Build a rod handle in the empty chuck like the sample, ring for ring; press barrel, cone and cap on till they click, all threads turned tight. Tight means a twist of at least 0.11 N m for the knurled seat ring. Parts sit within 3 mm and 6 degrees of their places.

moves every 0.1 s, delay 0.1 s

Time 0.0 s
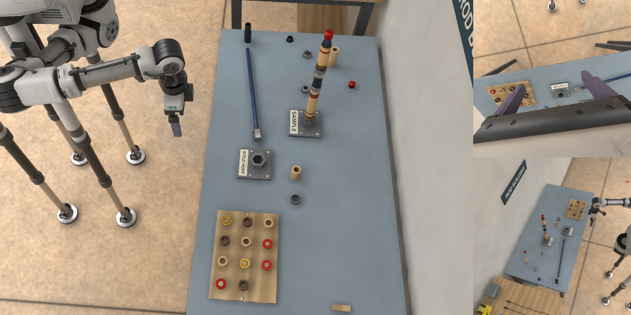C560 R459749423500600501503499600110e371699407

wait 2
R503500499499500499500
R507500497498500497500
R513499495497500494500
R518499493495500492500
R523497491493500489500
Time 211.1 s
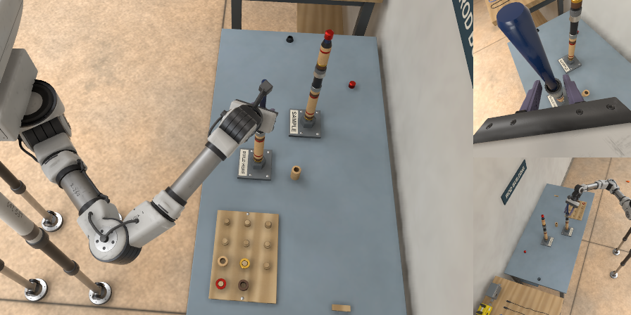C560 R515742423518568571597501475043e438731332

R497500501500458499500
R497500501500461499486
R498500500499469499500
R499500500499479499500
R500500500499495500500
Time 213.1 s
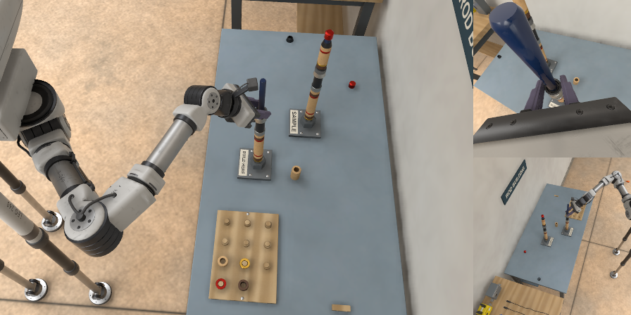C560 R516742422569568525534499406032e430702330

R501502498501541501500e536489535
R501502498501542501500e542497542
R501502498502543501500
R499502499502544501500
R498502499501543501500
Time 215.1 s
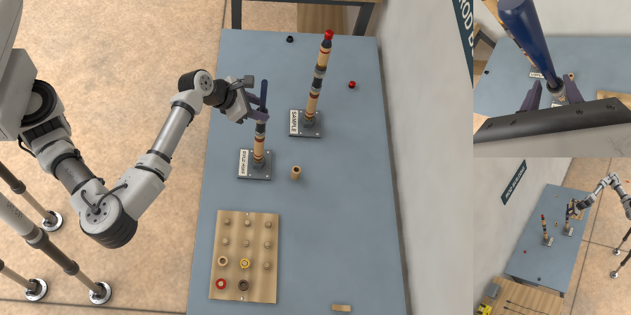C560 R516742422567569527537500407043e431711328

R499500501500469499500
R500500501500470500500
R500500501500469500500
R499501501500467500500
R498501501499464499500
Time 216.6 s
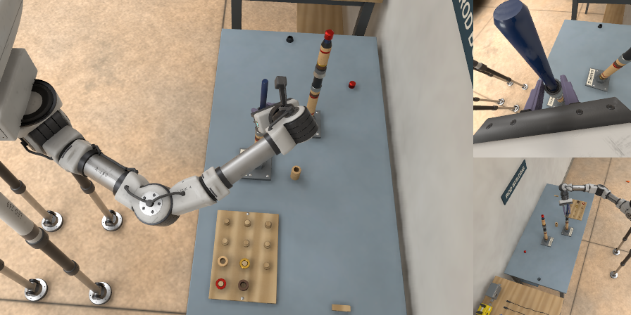C560 R513742423468568566590500544032e454729349

R500501500500500500500
R500501500500500500496
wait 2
R501501500500507500500
R502501501500515500500
R502501500500526500500
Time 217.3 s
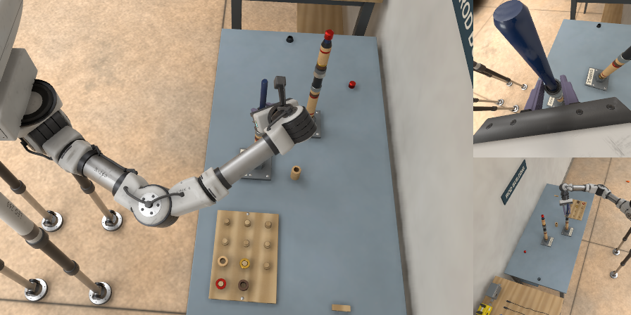C560 R514742423474568568593500536032e452730346

R502501500500535500500
R502501499501540500500
R503501499501542501500
R503501500501542501500
R502501500500541500500
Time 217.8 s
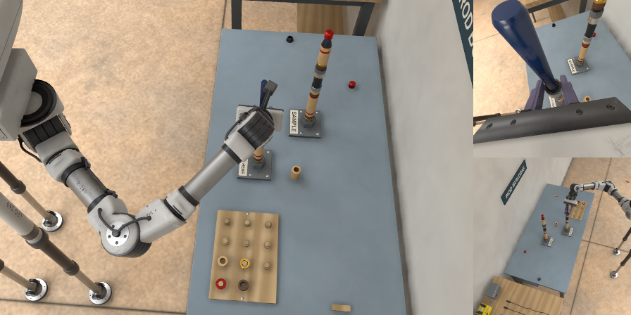C560 R515742423521568570596500471032e435728329

R501501500500537500500
R501501500501534501500
R501501500501532501500
R501501499500530501500
R500501499500530501500
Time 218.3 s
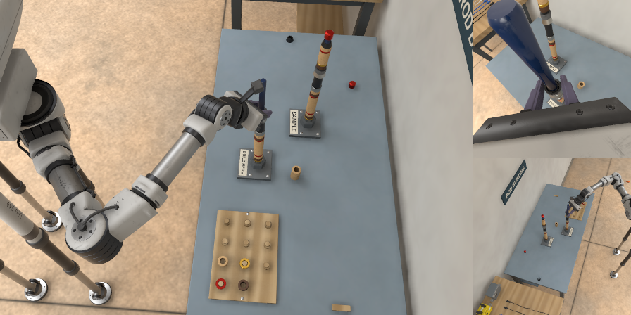C560 R516742423557568546563499422032e426708326

R501502499501531501500
R501502500501535501500e518477521
R501502499501538501500e531494526
R501502499501541501500
R501502498502542501500e543502540
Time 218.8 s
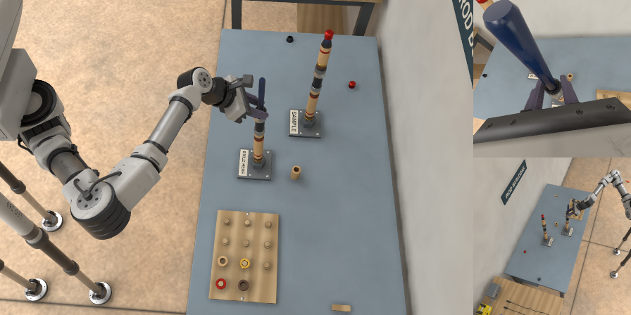C560 R516742421573568505507500400032e436698337

R500502498501543501500e544502547
R499502498501544501500
R499502499501543501500e533489555
R498502499501540501511
R498502500501532501500
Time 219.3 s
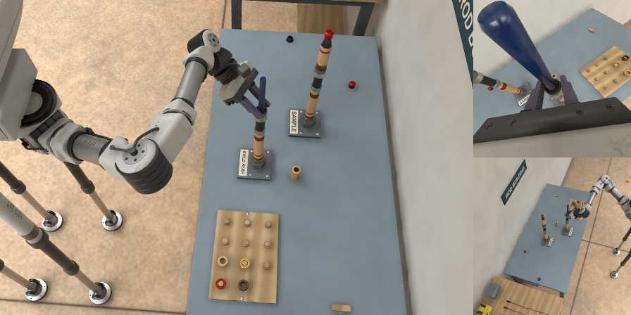C560 R516742420559567455440500420032e454695361

R498502500501522501500
R499502500501505501500
R500500500501490500500
R501500500500475500500
R501500502500466500500
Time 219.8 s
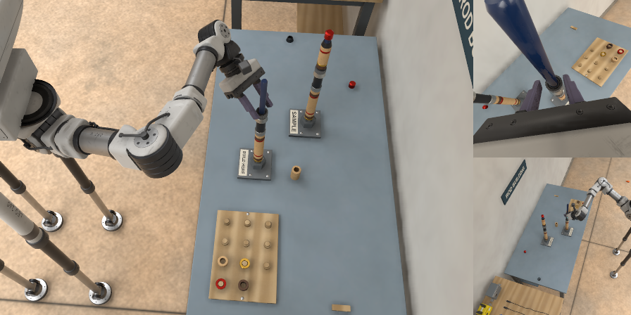C560 R516743420560568458443500418043e455695362

R501500502499460500500
R501499502500458500500
R501500502500457500500e464516449
R500500502500458500500
R499500502499459500500
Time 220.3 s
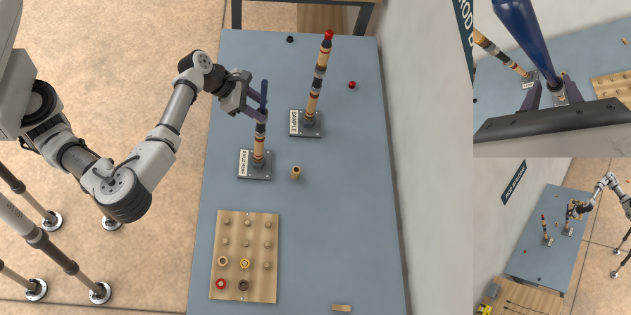C560 R516743422573569503504500400043e438701337

R499500502500460500500
R500499502500463499500
R500500501500467499500
R500500501500469500500
R500500501500470500500
